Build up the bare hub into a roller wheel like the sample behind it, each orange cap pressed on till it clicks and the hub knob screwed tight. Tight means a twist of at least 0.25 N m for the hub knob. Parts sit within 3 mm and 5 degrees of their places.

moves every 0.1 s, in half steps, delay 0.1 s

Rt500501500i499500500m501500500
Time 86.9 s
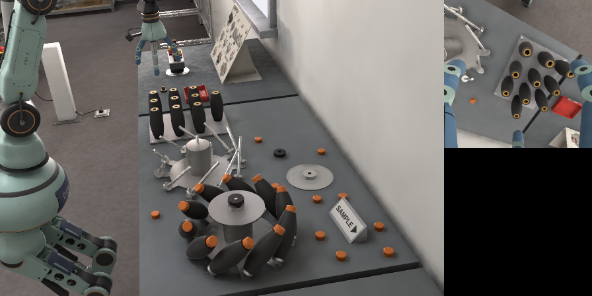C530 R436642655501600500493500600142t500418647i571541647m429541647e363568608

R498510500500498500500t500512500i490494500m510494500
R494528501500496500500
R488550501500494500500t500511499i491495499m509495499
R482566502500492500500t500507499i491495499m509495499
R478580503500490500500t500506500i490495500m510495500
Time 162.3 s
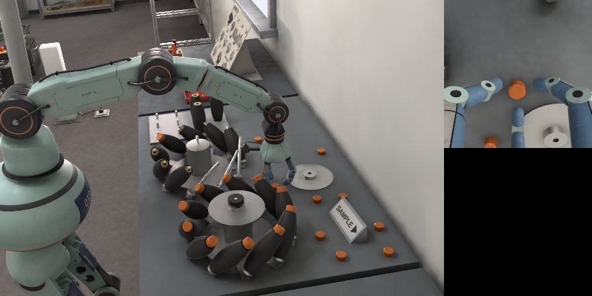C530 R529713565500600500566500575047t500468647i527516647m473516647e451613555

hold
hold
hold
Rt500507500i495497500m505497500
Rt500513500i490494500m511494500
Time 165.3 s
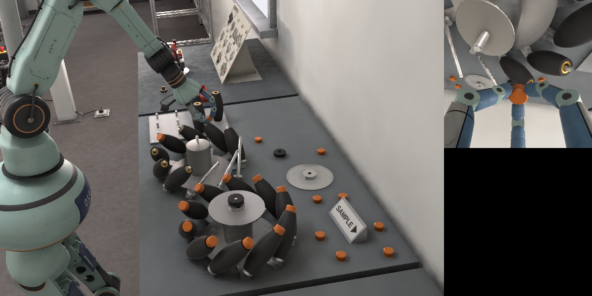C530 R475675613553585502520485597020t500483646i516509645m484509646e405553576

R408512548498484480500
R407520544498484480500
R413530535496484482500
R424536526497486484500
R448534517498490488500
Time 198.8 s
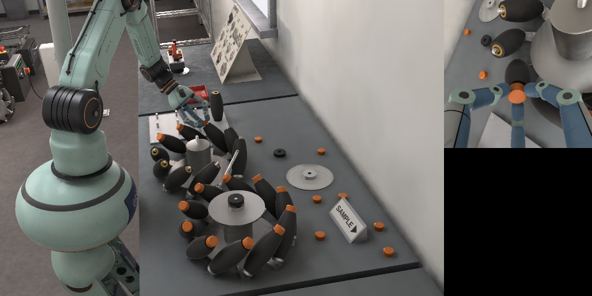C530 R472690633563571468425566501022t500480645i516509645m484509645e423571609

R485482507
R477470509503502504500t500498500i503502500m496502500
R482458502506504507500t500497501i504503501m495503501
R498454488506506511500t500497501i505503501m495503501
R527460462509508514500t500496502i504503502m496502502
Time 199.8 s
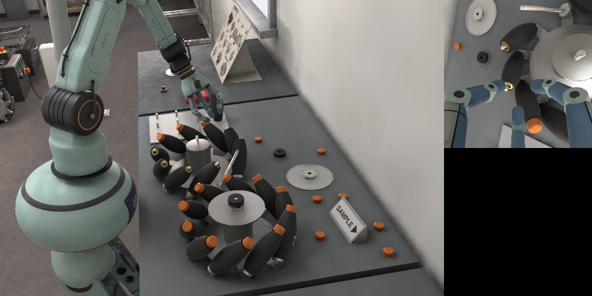C530 R484676615545586475415549517040t500472647i524514647m476514646e429554587

R574494417512508516500
R574496417512506516500
R572496415511508514500
R570496416509508512500
R570496414509506512500
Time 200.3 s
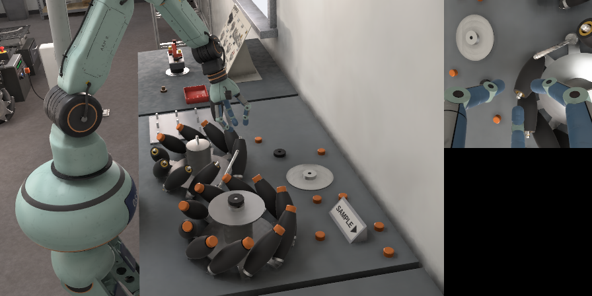C530 R503675592529594482410533528040t500472646i524514647m476514647e439551570

R570498414509506512500
R569500412509506512500
R567500410508506511500
R565500409508504509500
R561502410506504509500
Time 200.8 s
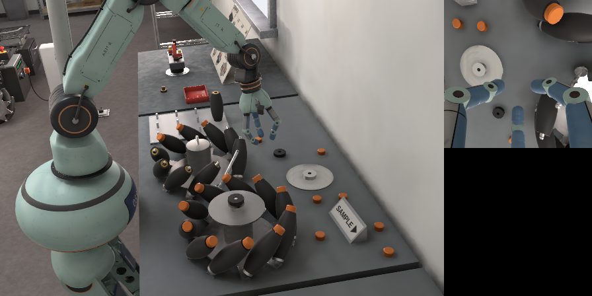C530 R520674571518598488409521535040t500472646i524514647m476514647e449554557

R559504410506504509500
R558506408506504509500
R555508404506504507500
R552510405506504507500
R550512406503504505500
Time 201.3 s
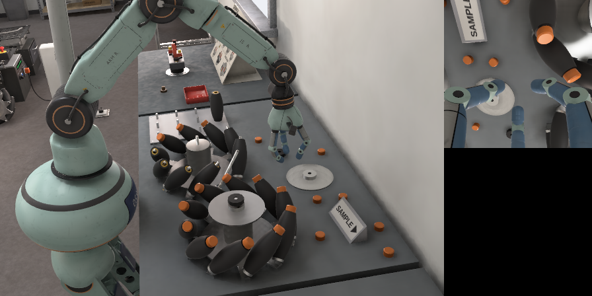C530 R537676545509599494409510539040t500472646i524514647m476514647e461562544

R547518404503504505500
R541526403503502505500
R537536404503502504500
R531552414502502502500
R522568422502502502500
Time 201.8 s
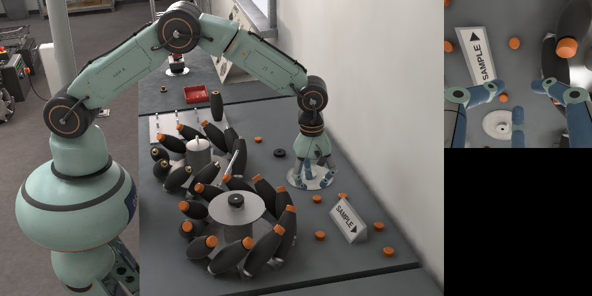C530 R550683516502600498409503542040t500472646i524514647m476514647e472577530

R514582442500502502500
R506592462500502502500
R502578481
R501558494
R500532498
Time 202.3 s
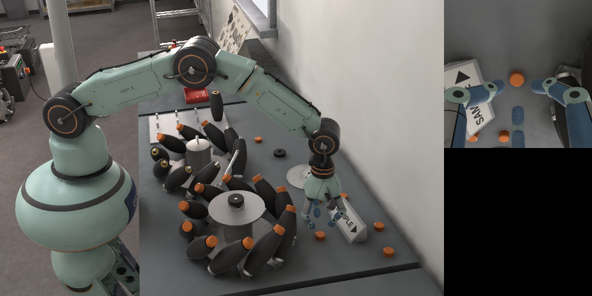C530 R552705504500600500410500543040t500472646i524514647m476514647e480595521

R500512500
hold
hold
R500514502
R502528500502500500500
R502534500
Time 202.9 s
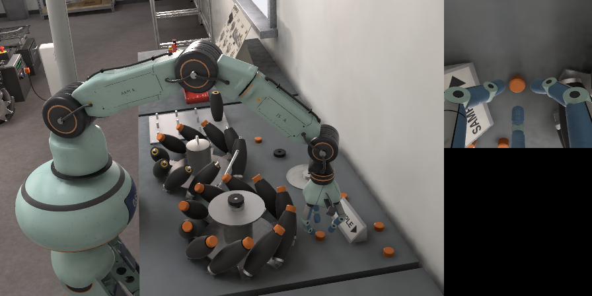C530 R552708504500600500410501544040t500472646i524514647m476514647e482598521

R500532500
R500518500
R500506500
hold
hold
Rt500511500i490495500m509495500
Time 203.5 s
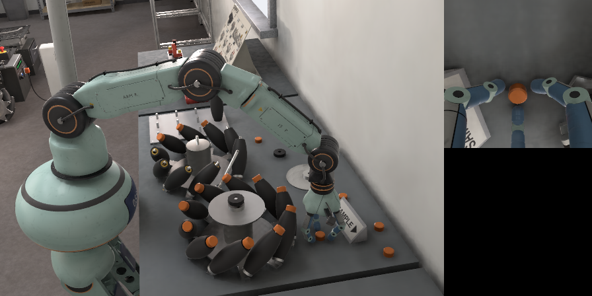C530 R553715504501600500410500543040t500472646i524514647m476514647e483603520

Rt500505499i493496498m507496498
Rt500503500i497498500m503498500
Rt500505500i496498500m504498500
Rt500507498i493496497m507496497
Rt500515493i481489490m519489490
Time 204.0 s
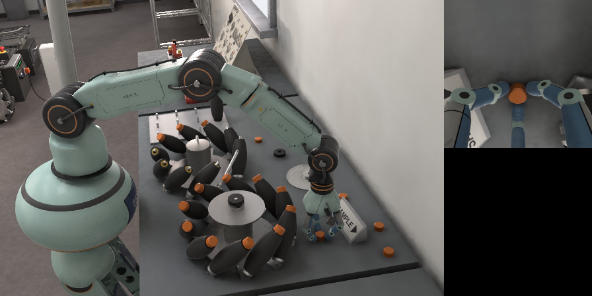C530 R553715504501600500410500543027t500478646i519511646m481511646e483603520

Rt500502499i497498499m503498499
Rt500508497i490494496m510494496
Rt500515493i482489489m519489489
Rt500520490i476486484m525486484
R500490500i477487485m523487485
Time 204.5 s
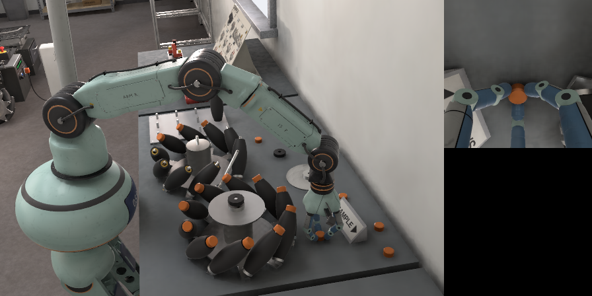C530 R553715504501600500410500543020t500482646i515509646m484509646e483603520

R500470502498502500500t500518491i479488487m521488487
R501450514496504499500t500517492i480488488
R504436536492508500500t500516492i481488488m520488488
R500434559489510498500i481488489m519488489
R491440575487512499500t500515493i482489489m518489489
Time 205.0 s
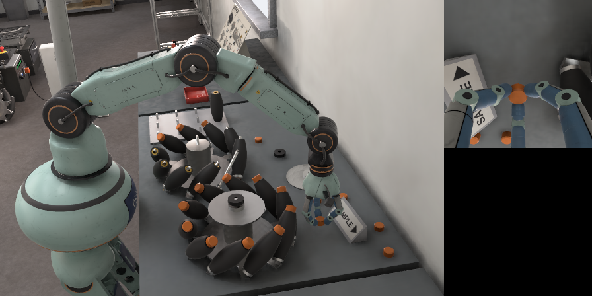C530 R553705508501600497411502546020t500482646i515509645m485509646e481595524

R481448586485512499500
R474458591485514497500
R470466590485514497500
R466470591484514499500i483490490m517489490
R464474589484514499500
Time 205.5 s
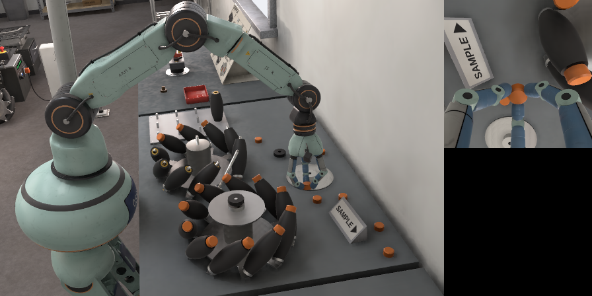C530 R548691531503599484418512556020t500482646i515509645m484509646e475580541

R460480590483514497500
R458482591483516497500
R458484593483518497500t500514493m517490490
R458488591481518498500
R454492591481518498500
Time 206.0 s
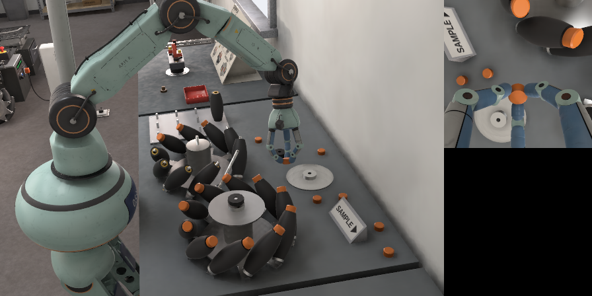C530 R535685558502594466429526566020t500482646i515509645m484509646e468573558

R452494592481518496500
R454494591479518496500
R452494592479518498500
R452498590479520496500
R451500588479520496500
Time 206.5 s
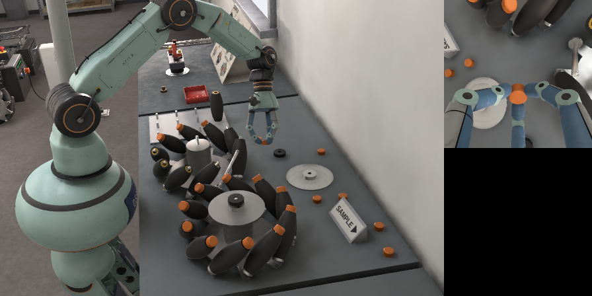C530 R522683583498586448442541570020t500482646i515509645m484509646e464577577

R449504588479520496500
R449504586477520497500
R451506580477520497500
R458510562483518497500
R473514534489512498500
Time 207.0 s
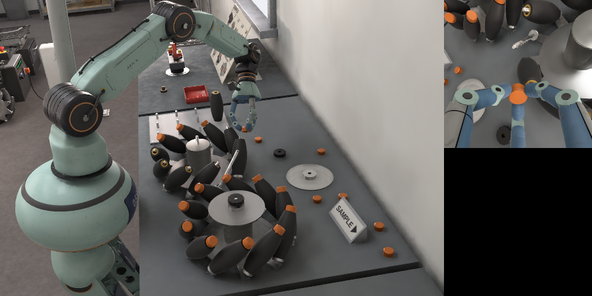C530 R508684606491573433458558570020t500482646i515509645m484509646e460591595

R486510511494506499500i484489490
R494506501
R498502500
hold
hold
R500508492
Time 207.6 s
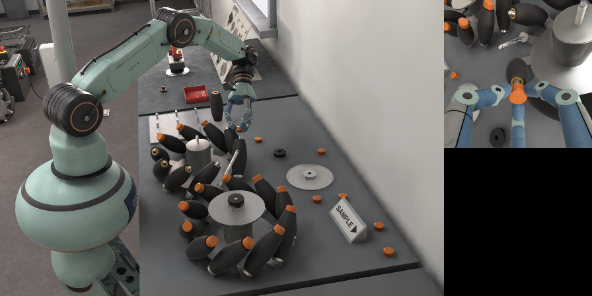C530 R504685609488571430461561569020t500482646i516509645m484509646e460597600

R501516484
R500518482
R498518482
R498518480
R498518482
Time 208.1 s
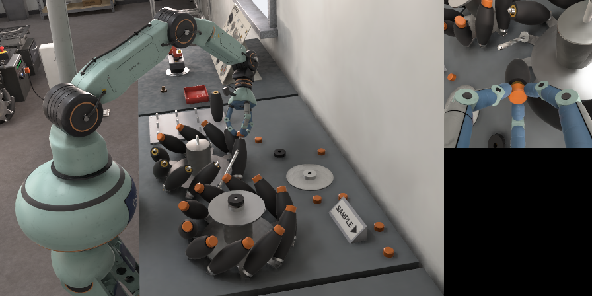C530 R504689605488571430461561569020t500482646i516509645m485509646e460596598

R498512490
R499508494t500516492i482490490m517489489
R502502500t500518491i481490490m519489489
R503496505t500519490i480489489m520488488
R501496504
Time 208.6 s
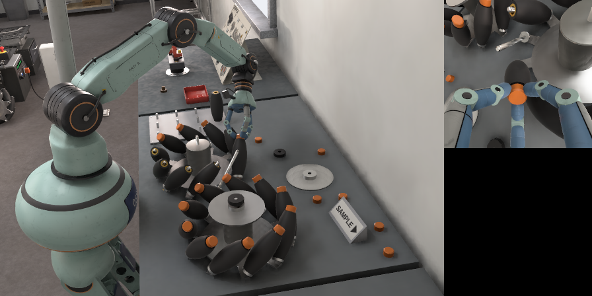C530 R504690604488571430461561569020t500481646i516508645m485508645e461596598

hold
Rt500518491m519488488
hold
R503498504t500513494i485491492m514491492
Rt500505498i495497498m505497498
R501496504t500499500i501500500m499501500
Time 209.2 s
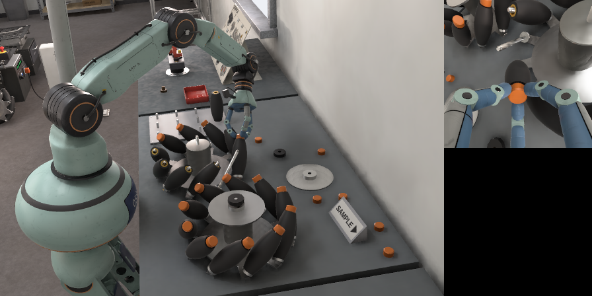C530 R504690604488571430461561569020t500481646i516508646m485508645e461596598

R501496506t500497500i502502500m497502500
R501494506t500495500i504502500m496502500
R503486514t500494500i505503500m495503500
R506472519500502500500t500496500
R515450513503508495500i503502500
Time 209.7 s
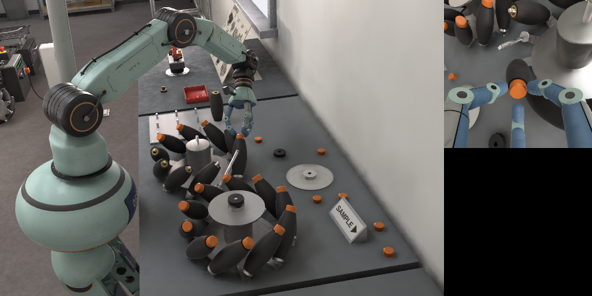C530 R505687606488571430461561569032t500475646i521511646m480511646e460596599

R525428501509514492500m498501500
R531416483510520490500
R535410472512524489500m499501501
R534412466514526489500
R535412462514528487500
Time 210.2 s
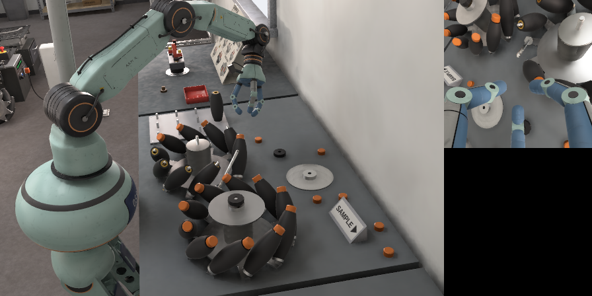C530 R511669604484577438477558578036t500474646i523512646m477513646e461586592

R534412458514528487500
R532414457514526487500
R531412455513526485500
R532414457514524487500
R532414458512520489500
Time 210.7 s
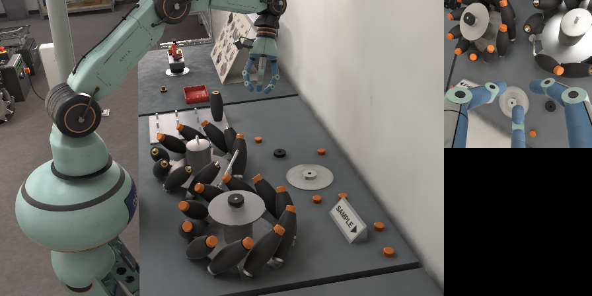C530 R521642592481588456508546588036t500474646i523513646m477513647e460573577

R531418461510516490500
R524434468507512492500
R516456478
R510478488500502500500
hold
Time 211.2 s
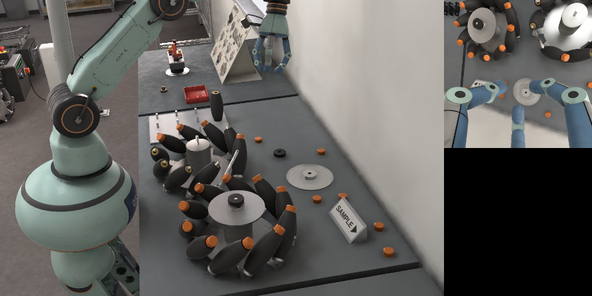C530 R527625584482592464520539590036t500474646i523513646m477513647e460568569

R500500500
hold
R500502502
R498512500e500510500
R498526500e498530500
R496538499500500502500e500554502
